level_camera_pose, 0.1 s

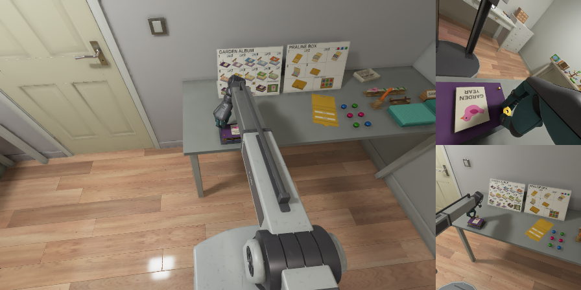R 32 806 692, 0 100 1, -64 1 -77, 11, tips 14 34 121, 23 57 122, 6 62 122, -9 30 72, -16 31 62. Base. Camera 864, 0 82 57, 100 0 0
R508702423500600501436501423011t500500500i500500500m500500500r500500500l500500500 B500500500

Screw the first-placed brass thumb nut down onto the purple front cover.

R508702423500600501435501424000t504527487i498487495m500486494r500499496l500499497
